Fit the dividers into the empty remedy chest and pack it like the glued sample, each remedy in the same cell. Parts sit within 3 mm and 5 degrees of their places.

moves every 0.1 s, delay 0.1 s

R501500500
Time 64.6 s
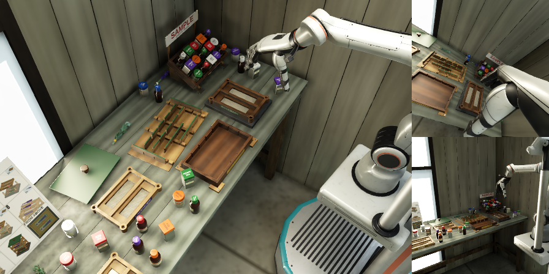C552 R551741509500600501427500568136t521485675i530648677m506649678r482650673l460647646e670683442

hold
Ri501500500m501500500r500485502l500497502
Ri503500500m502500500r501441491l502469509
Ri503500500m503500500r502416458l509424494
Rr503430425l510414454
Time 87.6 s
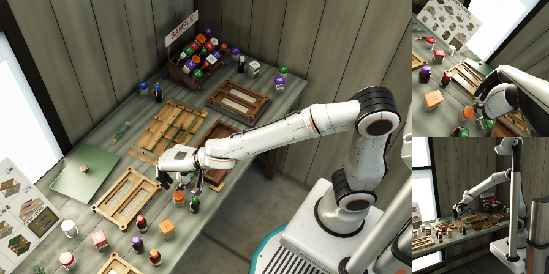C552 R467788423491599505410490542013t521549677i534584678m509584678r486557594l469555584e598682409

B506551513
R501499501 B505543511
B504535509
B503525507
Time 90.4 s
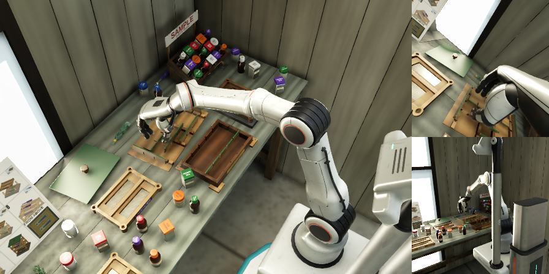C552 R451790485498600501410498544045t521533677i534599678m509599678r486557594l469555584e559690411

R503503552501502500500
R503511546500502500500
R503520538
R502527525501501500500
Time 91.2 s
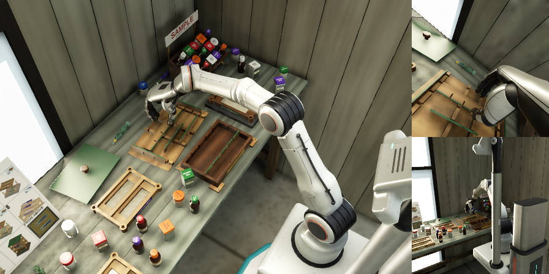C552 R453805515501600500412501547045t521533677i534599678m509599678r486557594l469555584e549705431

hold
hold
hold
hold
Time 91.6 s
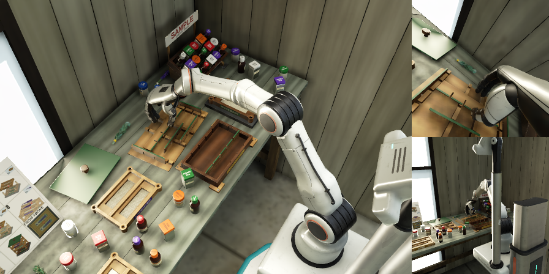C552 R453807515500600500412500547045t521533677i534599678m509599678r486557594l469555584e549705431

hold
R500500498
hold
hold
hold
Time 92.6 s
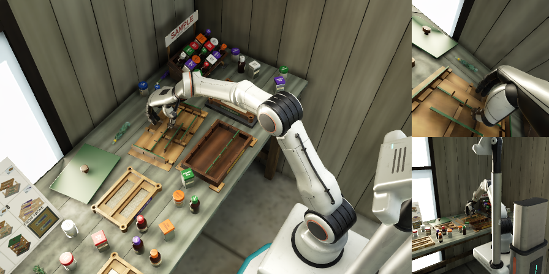C552 R453811515499600501412498547045t521533677i534599678m509599678r486557594l469555584e548706432

R501509499
R501503499
R501501500
hold
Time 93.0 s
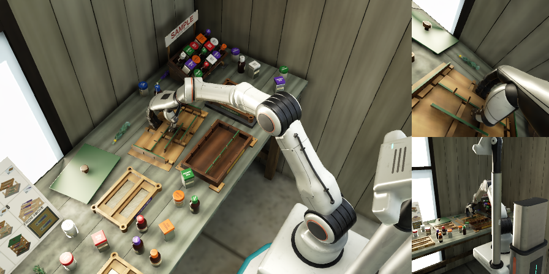C552 R454815515498600502412497547045t521533677i534599678m509599678r486557594l469555584e548706433

Rt501505500i500496500m500497500
Rt501507500i500494500m500495500
Ri500494500m500495500
Rt500505500i500494500m500495500
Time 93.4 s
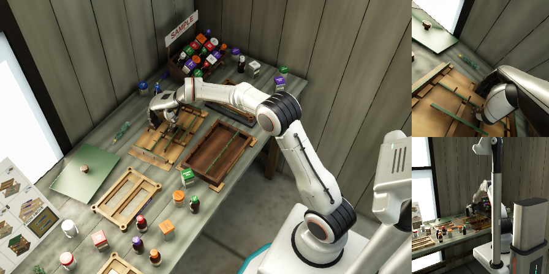C552 R454816515498600502412497547036t522538677i534595678m509596678r486557594l469555584e548707433

Rt500499500i500498500m500495500
Rt500502499i499498499m500499499
Rt500506499i499497499m500499499r500500498l501501498
Rt501509498i499497499r500500496l501501496
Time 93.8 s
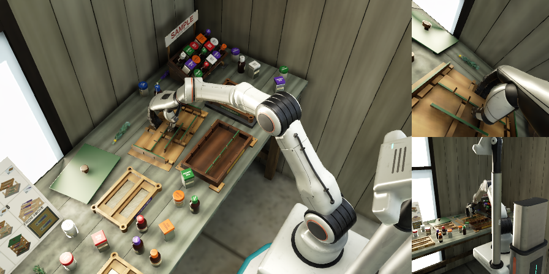C552 R454816515498600502412497547033t521538677i534592678m509593678r486557594l470555584e548707433

R500499499m500498499r500500496
R498498501i500496499m500497499r500500496l501501496
R494496503t500506499i500495499r500500496l501501497
R489497506r500500496l500501497
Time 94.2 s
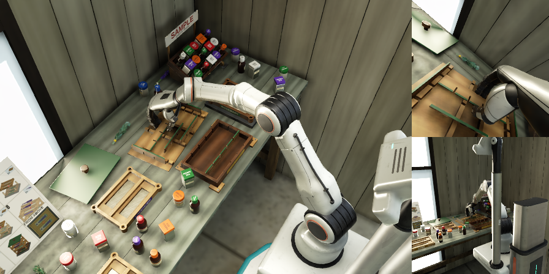C552 R453815516498600502412497547032t522540676i534593678m509594678r486557588l470557579e548707433

R484498508500499500500r499501496l500501497
R482499510
R482498510i499497499r499501497l500501497
R483498509501499501500
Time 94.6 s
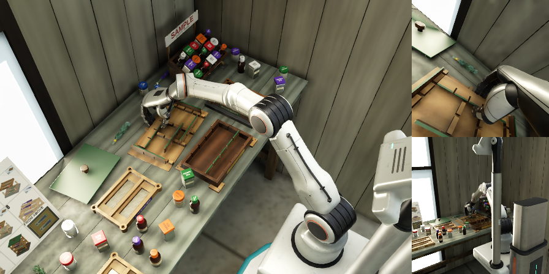C552 R446815520499600501411498546032t521539677i534592678m509593678r486558584l470558576e544712436

R485499508t501507498r500502498
R490500506
R495501503
R498500501
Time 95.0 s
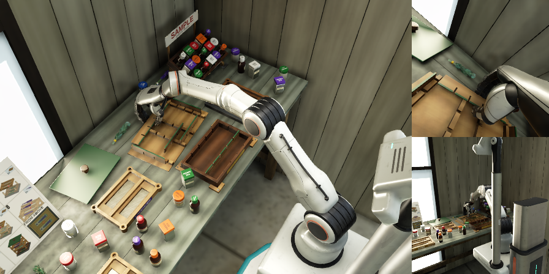C552 R440815523499600502411498545032t521539676i534592678m509593678r486559582l469558574e540718439

hold
hold
hold
R501499500500501500500
R502499499500502500500
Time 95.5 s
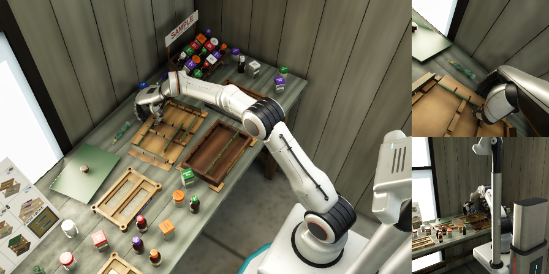C552 R439816523498600502411497545032t521539676i534592678m509593678r486559582l469558574e539719439

R502500499500502500500
Rt501505499m500498499
R501499500500501500500t500502500i500499500m500499500
Rt500499500i500501500m500501500
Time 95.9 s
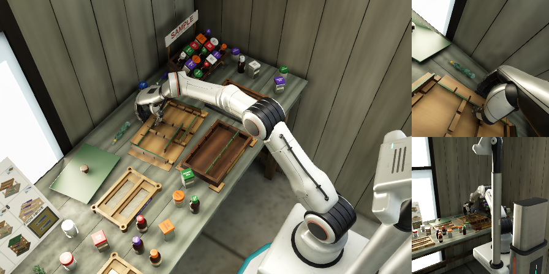C552 R440816523498600502412497548032t521539676i534592678m509593678r486560582l469558574e539719439

Rt500499500i500502500m500502500
Rt500498500i500502500m500502500
Rt500498500i500503500m500503500
Rt500494500i500507500m500505500r500499502l500499502
Rt500495500m500505500r500498506l500500504
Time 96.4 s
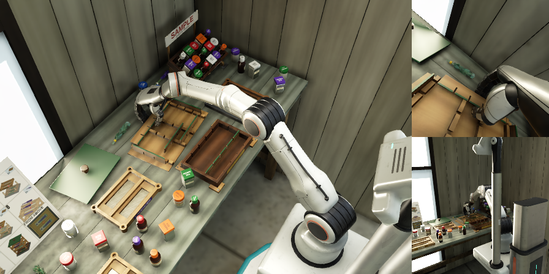C552 R440816523498600502412497548037t521537676i534595678m509596678r486560582l469558574e539718439

Rr500499505l500499505
Rr500500505l500499504
R500498499r500501505
R499494498499500499500r500500503l500500502
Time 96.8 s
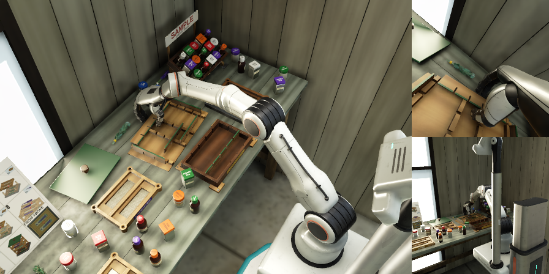C552 R440816523498600502412497548047t521532676i534601678m509601678r486558588l469557579e539718439

R499489497498500497500r500500503l501500502
R502487496498500496500r500499502l501500502
R506489495498500495500r500499502l501500502
R508493494498500496500r500499502l500499502
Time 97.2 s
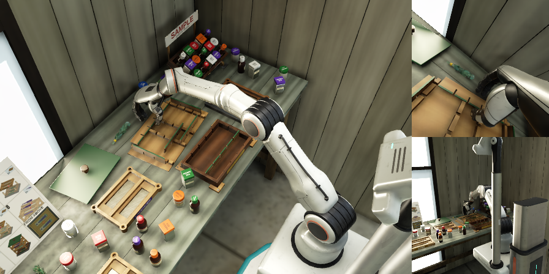C552 R440812522502600500412502548048t521532676i534601678m509601678r486558592l469557582e539719438

R509496495498500496500
hold
R502499499l501499501
R501500499
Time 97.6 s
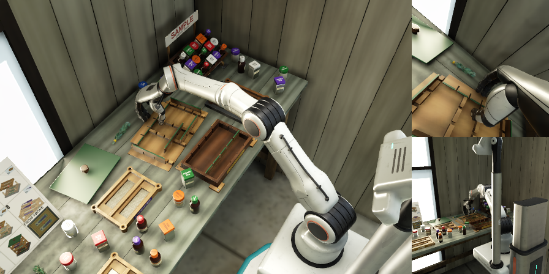C552 R443811520507600497413507548048t521532676i534601678m509601678r486557594l469556584e539718438

Rl501500501
hold
R500501499
R500503499
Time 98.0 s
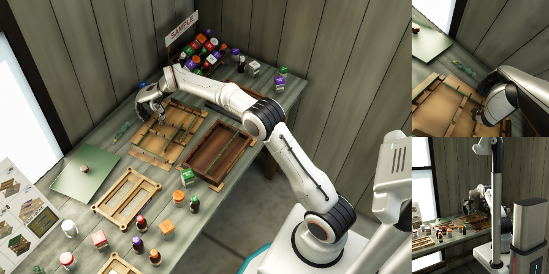C552 R443811520507600497413508548048t521532676i534601678m509601678r486557594l470555585e539718438

R499505499499500499500
R497504501
R497505501
R498505501
